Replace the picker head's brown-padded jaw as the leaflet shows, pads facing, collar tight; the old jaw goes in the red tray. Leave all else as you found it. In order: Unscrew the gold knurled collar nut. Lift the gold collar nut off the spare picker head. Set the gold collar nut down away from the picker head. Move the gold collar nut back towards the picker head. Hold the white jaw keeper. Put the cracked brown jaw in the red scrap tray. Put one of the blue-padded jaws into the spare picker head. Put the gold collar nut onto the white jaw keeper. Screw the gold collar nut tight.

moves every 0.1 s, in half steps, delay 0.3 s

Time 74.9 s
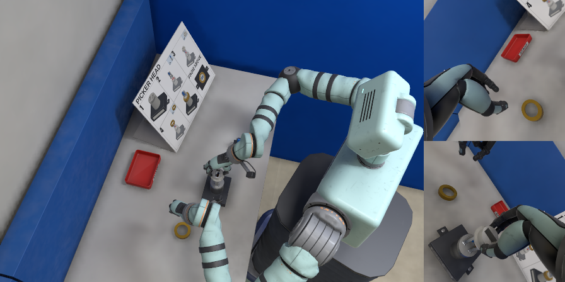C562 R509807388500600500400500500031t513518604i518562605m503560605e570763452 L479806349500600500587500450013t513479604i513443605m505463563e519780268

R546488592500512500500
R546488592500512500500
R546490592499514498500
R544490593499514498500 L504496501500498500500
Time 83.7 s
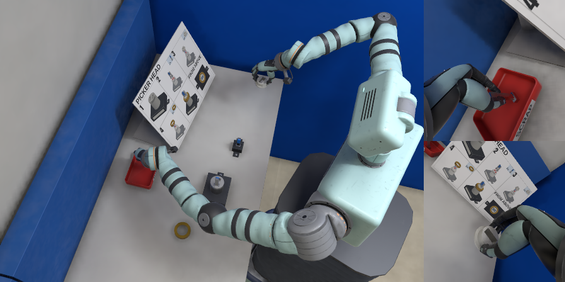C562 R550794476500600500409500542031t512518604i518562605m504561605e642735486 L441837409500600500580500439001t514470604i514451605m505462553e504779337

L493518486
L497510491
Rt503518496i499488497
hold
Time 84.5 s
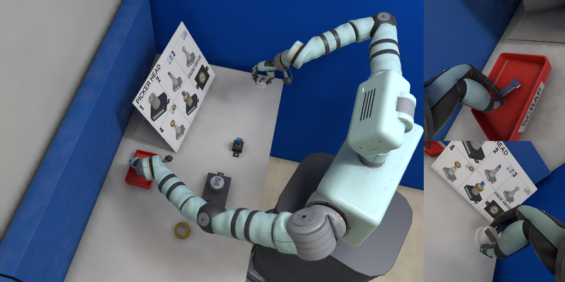C562 R550795476500600500409500542031t512518604i518562605m504561604e642735486 L437843404500600500580500440001t514470604i514451605m505462553e504778337

Lt500502500i500499500
Lt500502500i500498500
Lt500503500i500497500
Lt499506500i499494500m500502503
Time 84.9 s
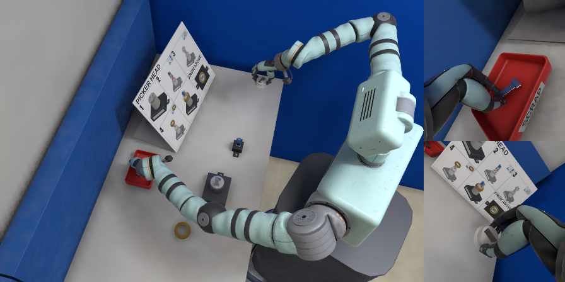C562 R550795476500600500409500542031t513517604i518562605m504560604e642735486 L437843404500600500580500440003t514472604i513449605m505462553e504778337

Lm500501503
Lm500501506
hold
hold
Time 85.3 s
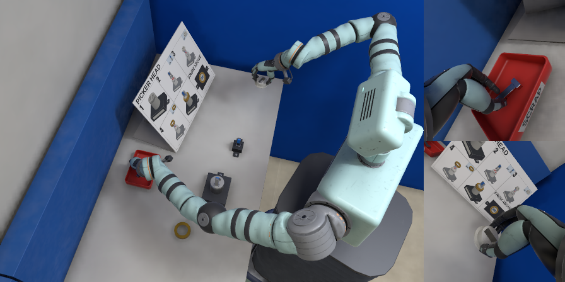C562 R550795476500600500409500542031t513517604i518562605m504560604e642735486 L437843404500600500580500440007t514474604i513447605m505462553e504778337

Lm500500502
Lm500500502
hold
L503484497m500500502
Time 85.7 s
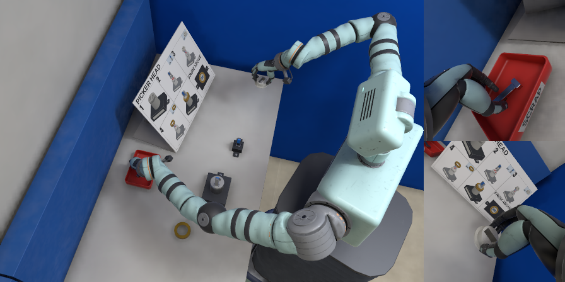C562 R550795476500600500409500542031t513517604i518562605m504560604e642735486 L437843404500600500580500440013t513478604i513442605m505464559e504778337

L503466497m500500502
L501448497
L501434497
L504418499
L506404500e479480478
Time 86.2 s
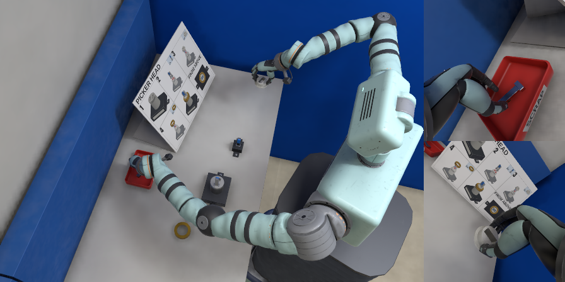C562 R550795476500600500409500542031t513517604i518562605m504560604e642735486 L437838404500600500580500440013t513479604i513442605m505464561e503779335

L525406506500498500500e484484480
L553420513500494500500
L575442520500490500500
L592468526499488498500
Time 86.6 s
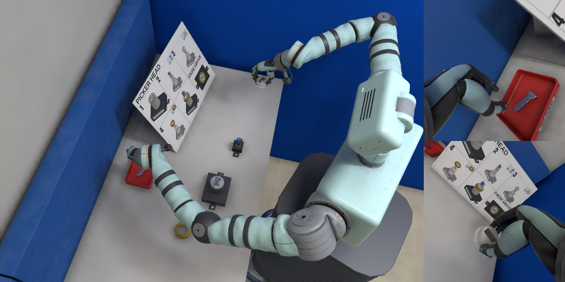C562 R550795476500600500409500542031t513517604i518562605m504560604e642735486 L438820404499600500580500440013t513479604i513442605m505464562e500776329

L602486529499488498500
L602494529499488498500
L602496529499488498500
L604496529499490498500
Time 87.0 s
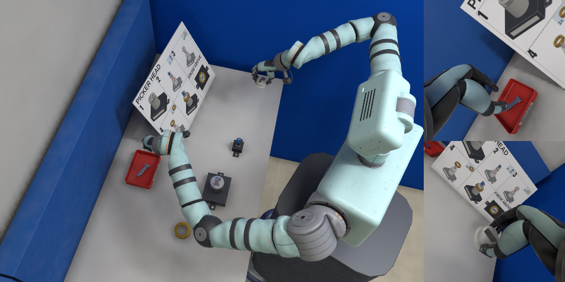C562 R550795476500600500409500542031t513517604i518562605m504560604e642735486 L455810409499600500584501446013t513479604i513442605m505464562e501779327

L604496529499490498500
L604496529500488500500e545524541
L604496530500488500500e531510540
L602496529499488498500e519496540
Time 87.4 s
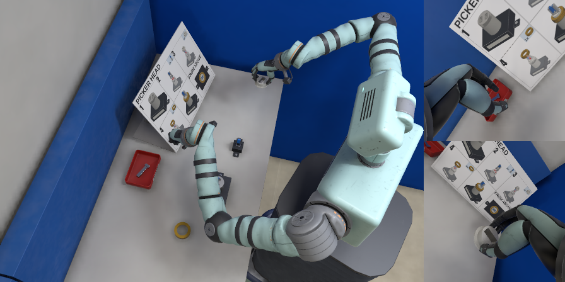C562 R550795476500600500409500542031t513517604i518562605m504560604e642735486 L475809415500600500588500452013t513479604i513442605m505464562e509787333

L601496527499488498500e518492544
L601496527499488498500e539504550
L601494527500488500500e566516555
L601496527500488500500e572514553
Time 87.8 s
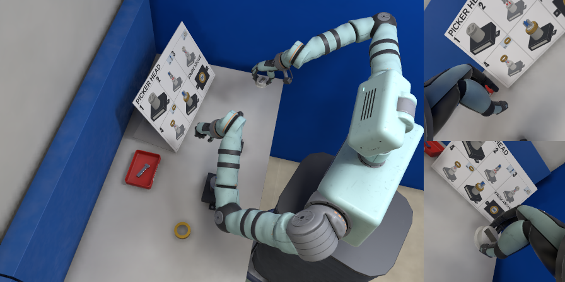C562 R550795476500600500409500542031t513517604i518562605m504560604e642735486 L500809422500600500592500462013t513479604i513442605m505464562e516790341

L596508525500490500500e550498544
L582528521500492500500e520486533
L556548514499494498500e488478521
L525566504e467476508
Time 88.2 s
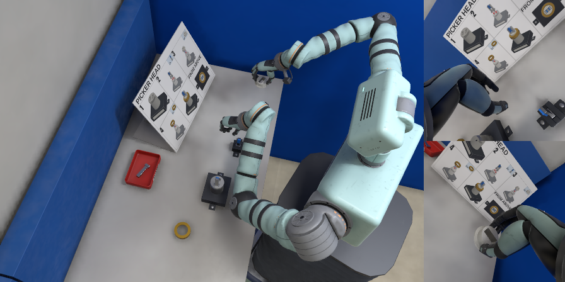C562 R550795476500600500409500542031t513517604i518562605m504560604e642735486 L522809429500600500596500470013t513479604i513442605m505464562e529792352

L503570497e470484498
L497564497
L499550496
L501536496
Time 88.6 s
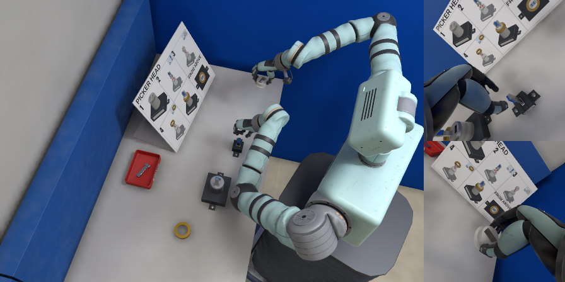C562 R550795476500600500409500542031t513517604i518562605m504560604e641735487 L532819432499600500597501474013t513479604i513442605m505464562e528789357

L501522497
hold
hold
hold
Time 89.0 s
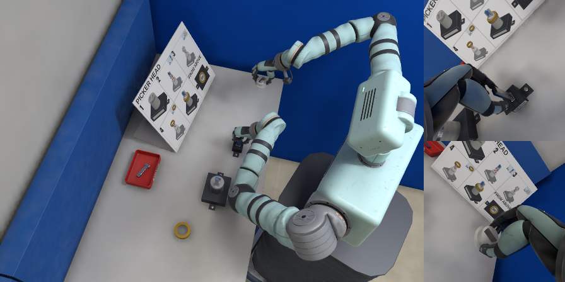C562 R550795476500600500409500542031t513517604i518562605m504560604e641735487 L532832432500600499597500474013t513479604i513442605m505464562e527789356

L494498502500498500500
L489498506503494501500
L491496505
hold
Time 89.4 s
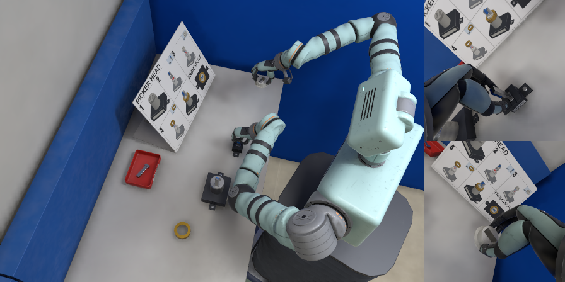C562 R550795476500600500409500542031t513517604i518562605m504560604e641735487 L531833432500600500597500474013t513479604i513442605m505464562e527789355

L499496498500500500500
L501496496
Rt503518495i499488497m500495499
Lt500498500i500502500
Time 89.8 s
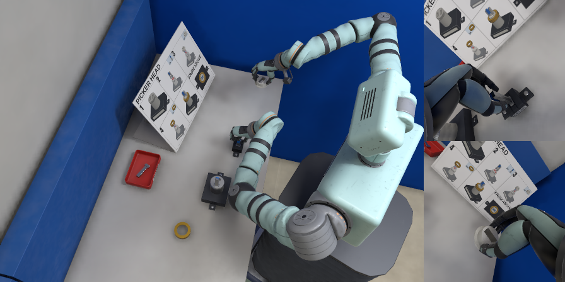C562 R550795476500600500409500542031t513517604i518562605m504560604e641735487 L530833433500600500597500476013t513479604i513442605m505464562e527788356

Lt500495500i500505500
hold
Lt500496500i501505500
Lt500496500i501505500
Lt500496500i501505500
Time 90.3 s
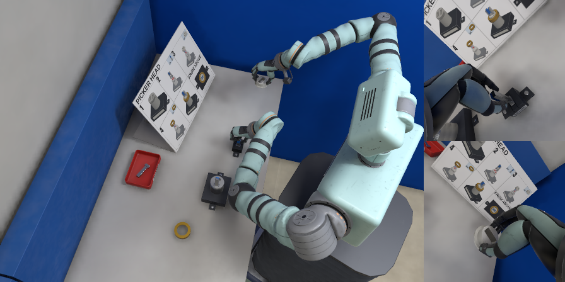C562 R550795476500600500409500542031t514518604i517562605m503560605e641735487 L530833433500600500597500476012t513478604i513443605m505464562e527788356

Lt500496500i500505500
Lt499500500i500501500
Rt500517496 Lt500496498i500505498
Lt500492497i501508497m500500498
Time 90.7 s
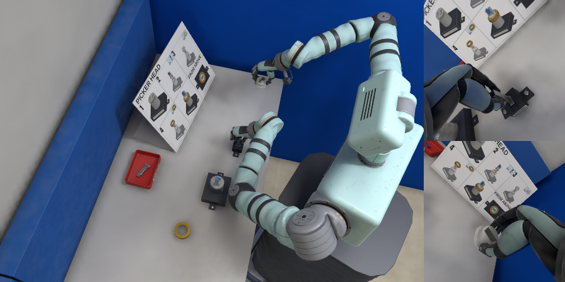C562 R550795476500600500409500542031t514518604i517562605m503560605e641735487 L530833433500600500597500476004t513473604i513449605m505464562e527788356

L501496497t501489496i501510496m500500497
L501486497
L501474497i502510497m500500497
L501466497m500500497e496492506
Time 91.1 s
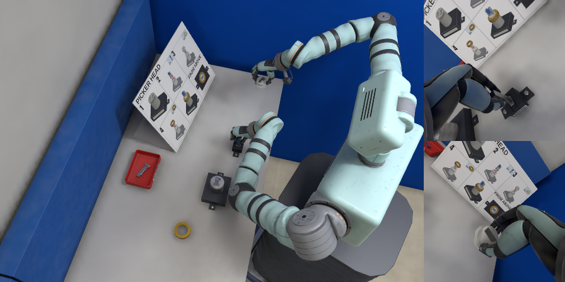C562 R550795476500600500409500542031t514518604i517562605m503560605e641735487 L530833433500600500597500476002t513472604i513451605m505464562e527788356

L501458497
L499438496m500500497
L500422494e501492508
L493418479e498498501
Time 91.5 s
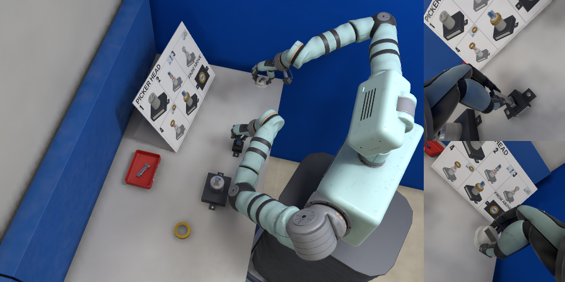C562 R550795476500600500409500542031t513518604i517562605m503560605e641735487 L530828433500600500597500476001t513471604i514451605m506463558e526788357

L485426463i501510496m500500498e505516485
L475450443e511534466
L468474429e514544450
L464490424e524550442
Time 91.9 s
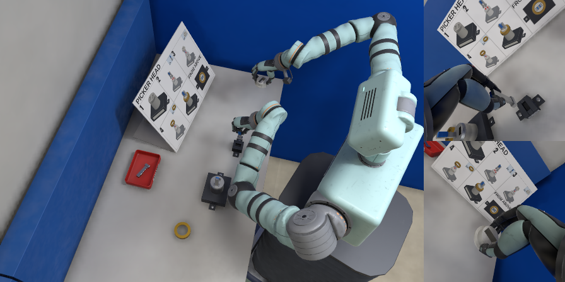C562 R550795476500600500409500542031t513518604i517562605m503560605e641735487 L529813431500600501597500476001t513471604i514451606m506463555e526787357

L463496422t502490497m500499499e530550442
L465500419e521540441
L465500421e508530440
L463500422e497520437
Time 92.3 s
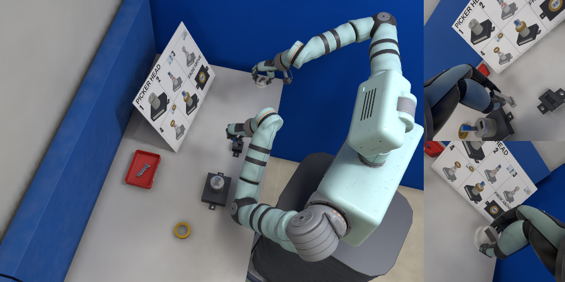C562 R550795476500600500409500542031t513518604i517562605m503560605e641735487 L524807420500600501597500476001t513471604i513452605m506463554e530796346

L464500424e487512435
L469502432e480504439
L477508447
L486516467
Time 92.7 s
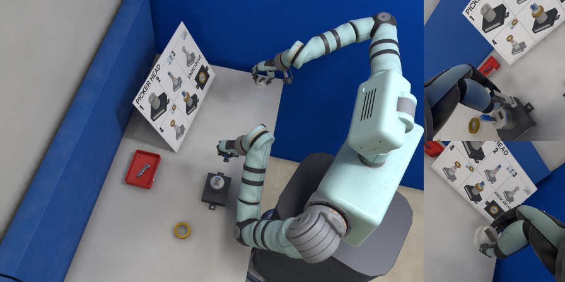C562 R550795476500600500409500542031t513518604i517562605m503560605e641735487 L515806401500600501597500476002t513471604i513452605m506462553e531803333

L494522483
L498524494
Rt500518496 L499524498
L501514497e481490490
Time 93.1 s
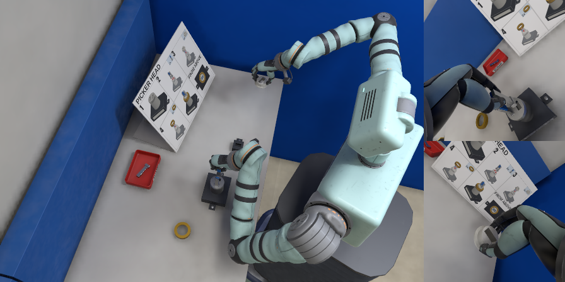C562 R550795476500600500409500542031t513518604i517562605m503560605e642735486 L509809390500600501597501476002t513471604i513452605m506462553e526803320

hold
hold
hold
L501498497501500502500
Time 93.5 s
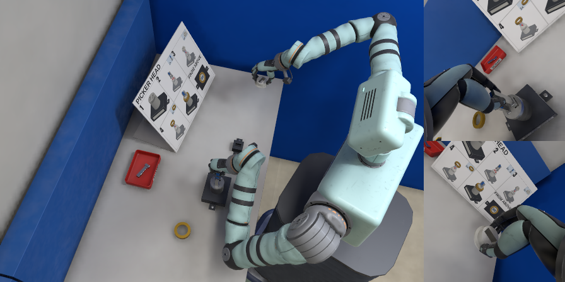C562 R550795476500600500409500542031t513518604i517562605m503560605e642735486 L509814390500600500597500476002t513471604i513452605m506462553e522801316

L503500497500498506500
L503500497501498508500
L503500497501498508500
hold
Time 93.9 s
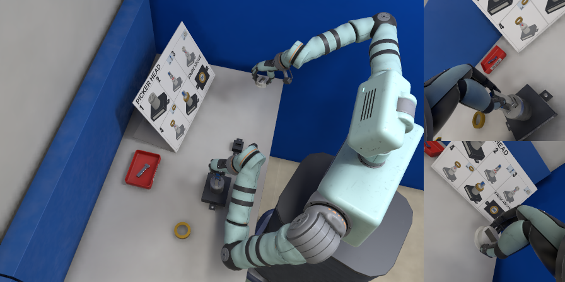C562 R550795476500600500409500542031t512518604i517562605m503561605e642735486 L509814389499600500597501476002t513471604i513452605m506462553e521801316

hold
L502498499500498500500
L502500499
hold
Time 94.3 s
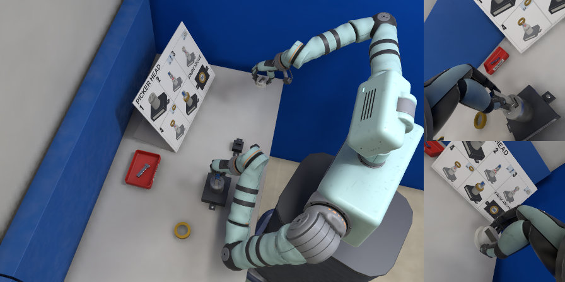C562 R550795476500600500409500542031t512518604i517562605m503561605e642735486 L509814389494600501597506478002t513471604i513452605m506462553e522801316

hold
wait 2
L501498496
L501500496
L501504497
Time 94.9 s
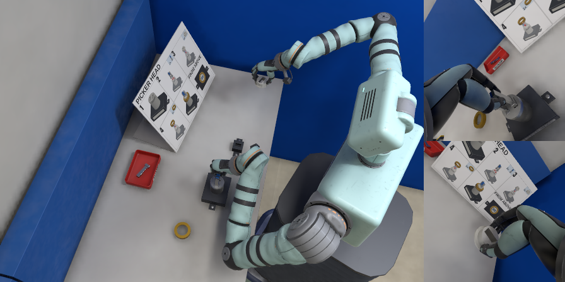C562 R550795476500600500409500542031t512518604i517562605m503561605e641735487 L509815389494600500598506479002t513471604i513452605m506462553e522801316

L501504497
L501502497
hold
L499498498
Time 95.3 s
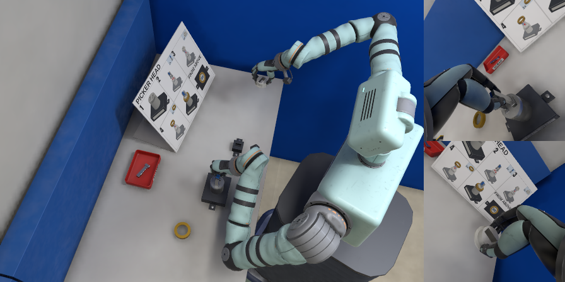C562 R550795476500600500409500542031t512518604i517562605m503561605e642735487 L509816389494600500598506479002t513471604i513452605m506462553e522801316

hold
hold
L501500497
Rt502518495 L501504497
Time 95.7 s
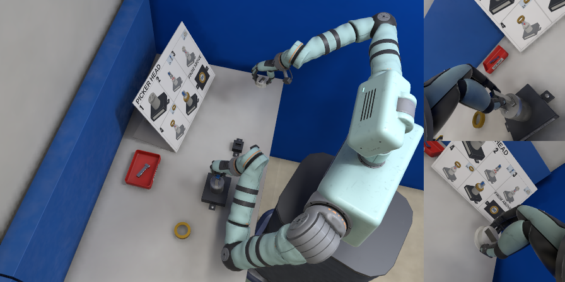C562 R550795476500600500409500542031t512518604i517562605m503561605e642735487 L509816389494600500598506479002t513471604i513452605m506462553e522801315

L501506497
L501504497
L501502497
hold
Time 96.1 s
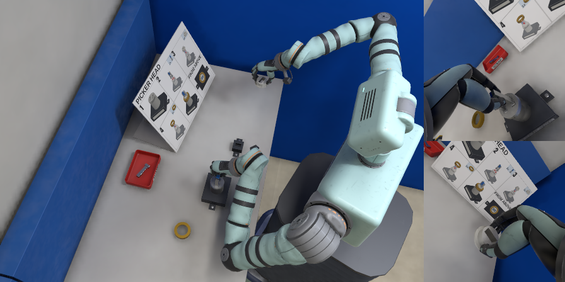C562 R550795476500600500409500542031t512518604i517562605m503561605e642735487 L509817389494600500598506479002t513471604i513452605m506462553e521801315

hold
L501496497t500493498i501507497
Lt500498499i500502499
Lt500501500i500499500
R498496494 Lt500501500i500499500
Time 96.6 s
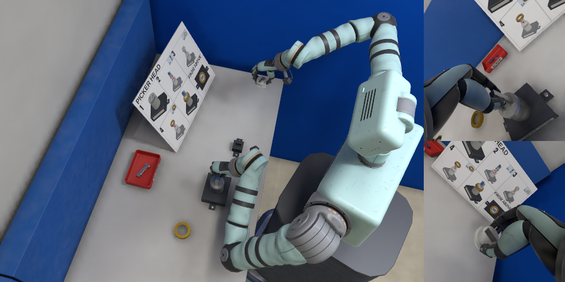C562 R550795476500600500409500542031t512518604i517562605m503561605e642735486 L509818389494600500598506479002t513471604i513452605m506462553e521800315

R491496474 Lt500502500i500498500
R480496450 L501494497t501502500i500498500
R468498429 L499480496t500506500i499493500m500500501
R459500411500498500500 L499462496m500500503e514508516
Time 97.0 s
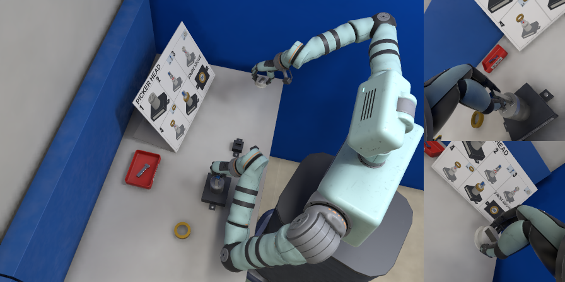C562 R550795476500600500409500542031t512518604i517562605m503561605e641735487 L509818389494600500598506479004t513473604i513450605m506462553e521801315

R457502403500490500500 L499446496m500501504e536518530
R456502401500484500500 L494438489i500498500m500501506e560528538
R458504400500482500500 L476454462499502498500e539520501
R458504400500482500500 L454476432499506498500m500499503e489498446
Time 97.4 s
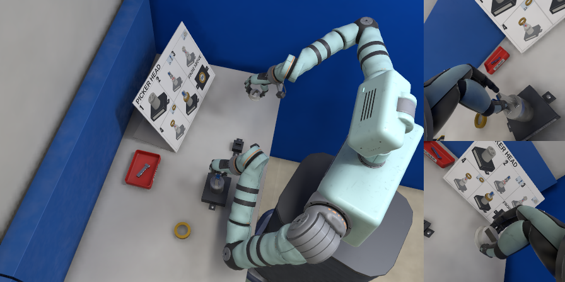C562 R543795461500600500409500541031t512518604i517562605m503561605e630741488 L509814389494600500598506479011t513477604i513445605m506462554e523802316

R455504399500484500500 L440492415499508498500m500500502e448474404
R453504400500484500500 L434502411499506496500e439456384
R456506401500484500500 L435506413499506496500m499500503
R458504402499484503500 L438504416499508498500m499500502
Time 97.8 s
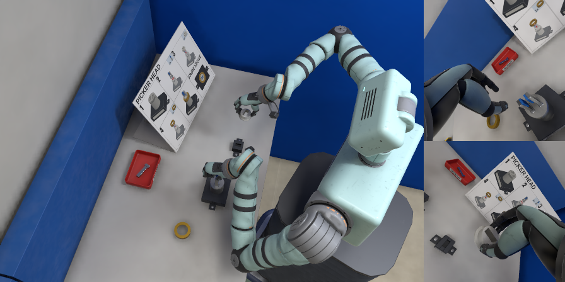C562 R534796440500600500404500529031t512518604i517562605m503561605e610749484 L504805382496600501597504476013t513479604i513443605m506463559e529805315

R459504404499484503500 L440502417499508498500
R459504404498484501500e422510443 L444500422499506498500
R459504404498484501500 L454500438499504498500
R460506406501484502500 L467500457501504497500
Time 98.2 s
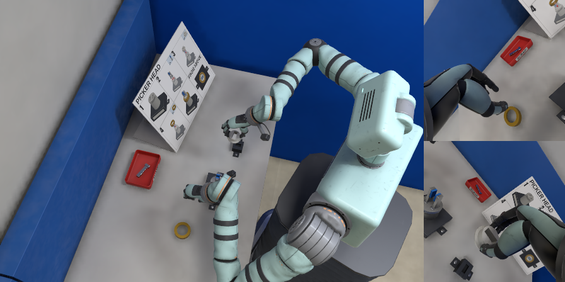C562 R522798416500600500401500516031t512518604i517562605m503561605e591754475 L487806361498600500595502470014t513479604i513443605m505463562e519794289

R464506417499484503500 L486500478
R469508431498486501500 L497498492
R482516456498492501500
R493524479499496503500
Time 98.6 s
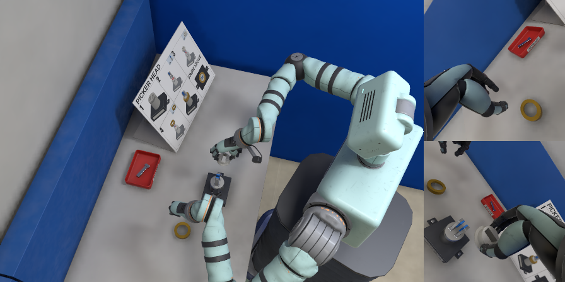C562 R514800397500600501400500506031t512518604i517562605m503561605e574757461 L479807349500600500594500467014t513479604i513443605m505463562e519786273

R498528494
R502526499t503518496m501494498
R503516501
hold
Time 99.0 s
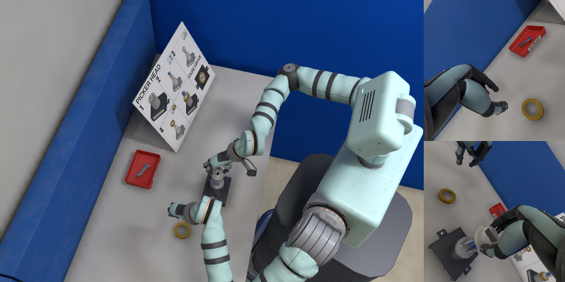C562 R508804386500600500400500499031t512518604i517562605m503561605e568760453 L478807348500600500594500467014t513479604i513443605m505463562e520785272

hold
hold
hold
hold
R506496504 L506496504
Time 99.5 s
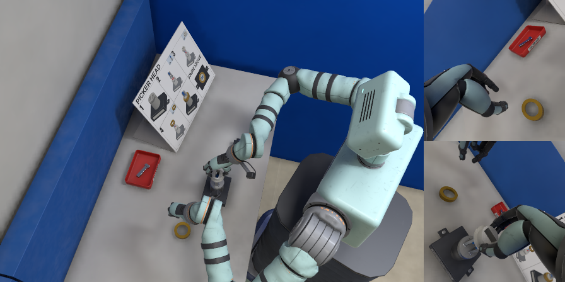C562 R508808386500600500400500499031t514517604i517562605m504560604e569762452 L478807348500600500594500467014t513479604i513443605m505463562e520785272

hold
hold
R503498501t500518495 L503498501
hold
hold
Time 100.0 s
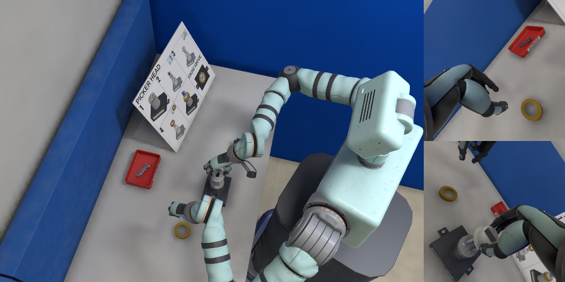C562 R509808387500600500400500499031t514517604i517562605m504560604e569762453 L478807349500600500594500467014t513479604i513443605m505463562e520785272

Lt500501501i500498501m500500501
Lt500508502i500489502m500499511
Lt500519502i501480502m499490529
Lt500527499i504474499m498465540
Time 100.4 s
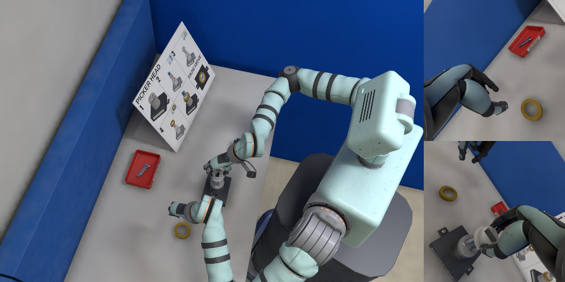C562 R509808387500600500400500499031t513517604i517562605m504560604e570762453 L478807349500600500594500467014t513479604i513443605m505463562e520786272

Lt500524497i504479497m498453532
Lt500516497i504487497m500456516
Lm500476502
Lm501488499
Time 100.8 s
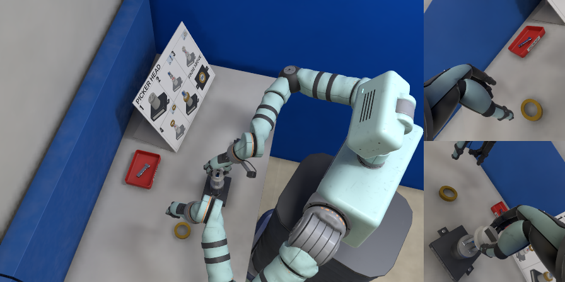C562 R509808387500600500400500499031t513517604i517562605m504560604e570762453 L478807349500600500594500467053t513499606i515420607m503447597e520786272

Lm500495500
hold
R504500501
R506504500501500502500
